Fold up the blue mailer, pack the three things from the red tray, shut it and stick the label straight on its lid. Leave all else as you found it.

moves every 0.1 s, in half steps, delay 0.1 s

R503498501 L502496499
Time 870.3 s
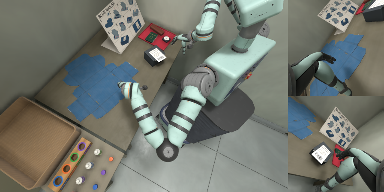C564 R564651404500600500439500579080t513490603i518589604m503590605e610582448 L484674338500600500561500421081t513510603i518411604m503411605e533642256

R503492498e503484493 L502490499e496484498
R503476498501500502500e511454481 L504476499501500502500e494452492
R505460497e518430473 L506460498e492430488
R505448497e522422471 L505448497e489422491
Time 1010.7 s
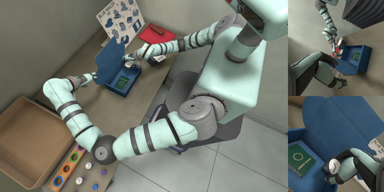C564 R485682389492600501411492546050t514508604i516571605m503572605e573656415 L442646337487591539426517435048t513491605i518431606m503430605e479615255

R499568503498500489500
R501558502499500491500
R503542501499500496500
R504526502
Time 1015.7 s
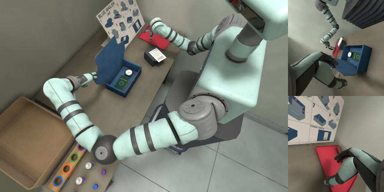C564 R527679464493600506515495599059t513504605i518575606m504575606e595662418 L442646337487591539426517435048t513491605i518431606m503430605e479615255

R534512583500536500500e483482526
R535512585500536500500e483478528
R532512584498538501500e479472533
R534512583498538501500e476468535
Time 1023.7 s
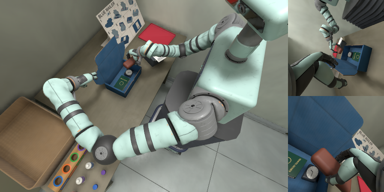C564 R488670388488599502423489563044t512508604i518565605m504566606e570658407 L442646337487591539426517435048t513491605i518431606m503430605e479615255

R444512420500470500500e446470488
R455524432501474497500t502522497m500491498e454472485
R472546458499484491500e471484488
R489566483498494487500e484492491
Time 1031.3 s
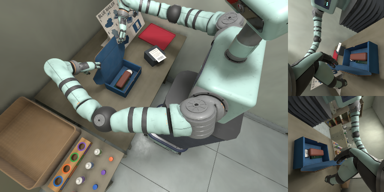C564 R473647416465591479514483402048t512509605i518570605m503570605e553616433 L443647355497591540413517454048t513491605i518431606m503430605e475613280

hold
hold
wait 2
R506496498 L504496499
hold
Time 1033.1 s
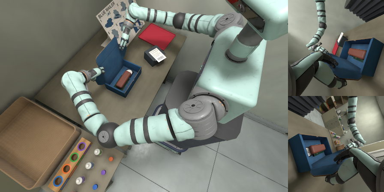C564 R477659413464593488478480405044t512511604i518567605m504569605e567629437 L447659354489593536436520426044t512489605i518433605m504431605e479622266

R507494493491534494500t502523496i499486498m500493499 L509494496499468488500t502475494i500514497m500508498
R509494492488532493500t502517497i500491499m500494499 L511494498499468488500t502484497i500509499m500506499
R509494492488532493500t501510498i500494499m500492499 L512492499501466487500i500506499m500508499
R507494493488534493500t501502500i500500501m499494499 L513492498503466486500t501499501i500501501m499507500
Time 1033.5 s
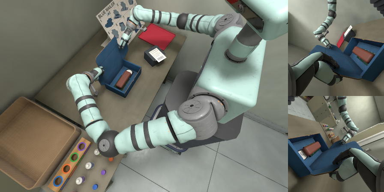C564 R478659412467594490453475415022t512526602i518554604m504566605e573631440 L448659354489594532459525412021t512473602i518446604m504435605e480622259

R509494492487534494500t501498501i500503501m499495500 L513494498503468486500t501501501i500499501
R509492492485532496500t501497501i500504501m499496500 L512494499504468488500i500497501
R509494492486532497500t502496501i500504501 L512494499507468486500t502502501i500496501m500504499
R508494490484530498500t502495501i500504501 L513494498509468484500t502505501i500495501
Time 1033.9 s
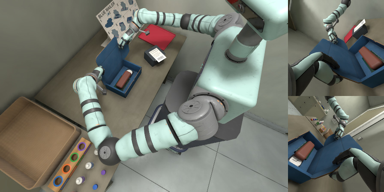C564 R479658410468594489433469433026t510523603i518558605m504565606e579633442 L451658354491594533484531406023t510476604i518444605m504436606e482622253

R508494487480530499500t502494501i500504500 L514494500511470483500t502507501i500494500m499501499
R508492487477530501500t503494501i500503500 L516494502513472484500t503507500
R507494486478528503500t504495501 L515494504515472483500t504506501i500497500e506498484
R504496485478528503500t505498501i500499500m499498500 L516496506515472483500t505503500i500500501m499501500
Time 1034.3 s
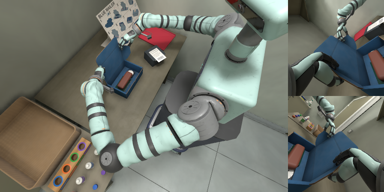C564 R480657407464592481420460455032t509517604i518562605m504562605e584637441 L454657355495591540510540409032t509483604i518438605m504438605e483621248

R502498484477528506500i500499500m499498500 L514496507516472484500t506502500i500501500
R501498483480528506500t504501500m499500500 L516498509517472486500t504499500i500502500m500501500
R499498484483528507500t503508499i500496500m500499500 L515498512517472489500t503493499i500504499m500501500
R496498483484526508500t502513498i500493499m500498500 L513498513515472490500t503485497i500508498m500503499
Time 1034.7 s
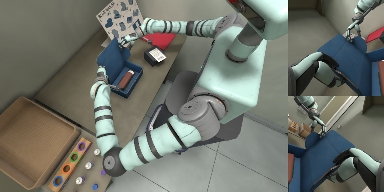C564 R480657403456586476415451480030t511517605i517560605m503559605e588644437 L457657357495586550532549419031t511483604i518440605m504440605e487628246

R497498485487522506500t502513498 L511498512513476494500t503478495i500512497m500505499
R498496489492518506500t501498500i500503500m500501500 L506496508509482496500t501501501i500497501m500499501
Rt502494501i500505501 Lt501508502m500497501
R502498496t502493501 L503498501t501513503
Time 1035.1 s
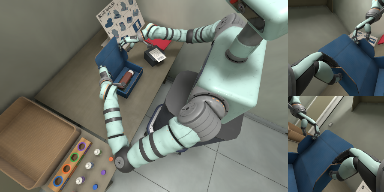C564 R479657401450583476415447494026t511520604i518559605m503559605e590652430 L458657359491583555544553428023t511477604i518442605m503441605e493639248

Rt503496500 Lt502509501
hold
R502498499
Lt502501500
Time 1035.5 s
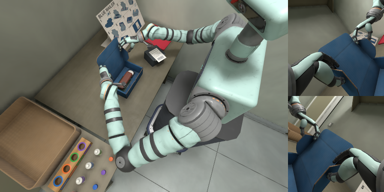C564 R479657401450583476416447494031t512516604i518560606m503559605e590652430 L458657359491583555544553428033t512485605i518440605m504440605e493639248

Rt503500501m500501501 Lt503499500
Rt503501501
R500498500 Lt503498500
R497498499t502502500m500501500 L499498503t502497500
R496498498500502500500 L498498504500498500500t502497500
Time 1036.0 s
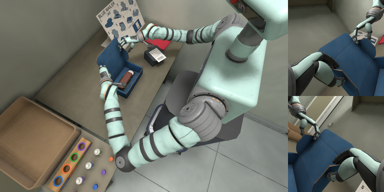C564 R479657401450583476415447494030t513517605i518560606m503560606e590652430 L457657359491583555544553427032t513485605i518440605m504440605e493639248

Rt502502500 Lt502496500
hold
R502498499t501502500
Rm500499500 Lt501497500
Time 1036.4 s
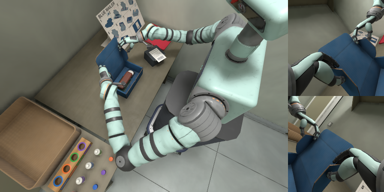C564 R479657401450583476415447494029t513518605i518560606m503561606e589652430 L457657359491583555545553428030t513483605i518440605m504440605e493640249

Lt501498500m500499500
R503496501502494499500t501499500i500502500m500502500 L502496499497506502500t501500500i500498500m500498500
R506494506508486497500t501498500 L501492494493516504500m500498500
R508490509511478495500t501498499 L499490488488524508500
R509488511514474493500t501500499i500499500m500499500 L496488483487528509500t500499500i500500499
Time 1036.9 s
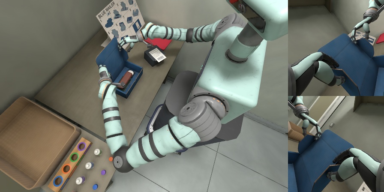C564 R479656402453585476415449486032t513517605i518562606m503562606e588646436 L457656359493585552537551422033t513483605i518438606m503438605e488630247

R511478512516472494500t501498499i500501500m500501500 L493476483487528509500t500501500i500499500m500499500
R509464511513474494500t501499500m500500499 L496460486486524507500t500499500i501500500m500500501
R504446509508486494500t501494500i500507500m500506500 L498440494492512506500t500505499i500494500m500495500
R497426507502500496500t501491500i500508500m500507500 L501422502499494503500t500512499i500489500m500489500
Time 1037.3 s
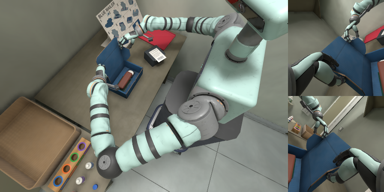C564 R481651405462589477418456465035t513514604i518562606m503562605e585633444 L455651355496589544519544412034t513484605i518437605m503437606e482612246

R494416509495514496500t500493500 L503422505504480502500t500513500i500489500m500489500
R494418516491526494500t499497500 L505432504505470504500t500508500
R493428514490530492500 L506444508506464506500i500497500
R489438509488530489500t499501501 L506454516508464504500
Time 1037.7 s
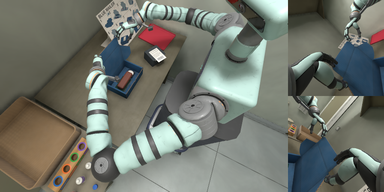C564 R479634408463590478412458478049t513508604i518570606m503569605e582624447 L455635356486588545532547418057t513496604i518426605m503426606e482611245

R484452501487530484500t500498501i500503500m500504500 L507468532508464504500
R477468491489526481500t500498500 L508484548507464507500
R475482481489522476500 L508494559508464509500
R475490473488520474500 L512500564508464509500
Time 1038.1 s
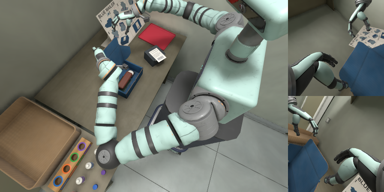C564 R475626407470593477405470500053t513506605i518572606m503572605e572616446 L456630364469585544551553432058t513496604i518426605m503426606e481624260

R474494472488520474500 L514504565506464508500
R476494471488520474500 L514504565506466508500
R476496471488520474500 L511520553507474510500
R473498470488518474500 L506544534507484510500t500499500m500501500e523532542
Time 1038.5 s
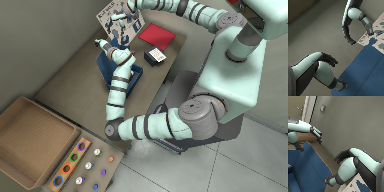C564 R469625401486595471402491517054t513506604i518573606m503573605e560609440 L457630378453580538563560450058t513496604i518426605m503426606e485635281

R473498467487518473500 L499558517506492508500i500502500e518526512
R473498467487518473500 L494564506507496510500e516524494
R473498470488518474500 L497552499510500515500e516524487
R474496472491518475500 L502526496514500522500t500499500e515522483
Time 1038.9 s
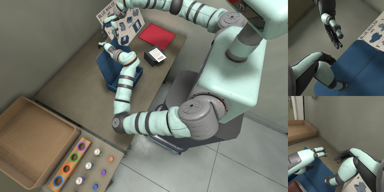C564 R463626394501593463406514531054t513506604i518573606m503573605e549603432 L456643382445574539560567458056t513495604i518427605m503427606e488641281

R480496477491516479500 L507510493519500526500t500498500i500501500
R486498483493512486500 L512504492519502526500t500492500i500505500m500503499
R492498488496508491500 L512506492517500525500
L510508493517500525500
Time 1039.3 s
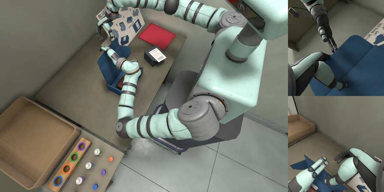C564 R459625389511589456413530540054t513506604i518573606m503573605e542599425 L457645381431554548545584469052t513493604i518427605m503429605e492646278

L508510494516500523500
L506510494513500520500
L504512495512500518500
L502512496510500515500
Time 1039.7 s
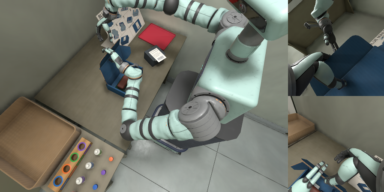C564 R459625389511589456414530540054t513506604i518573606m503573605e542599425 L459645380425540553532592477050t512490604i518426605m503429605e495649277

R502506499 L499512496508500512500e502502503
R502520499 L499514496508500512500
R503532498 L499514496508500512500
R504538495 L499512496508500509500
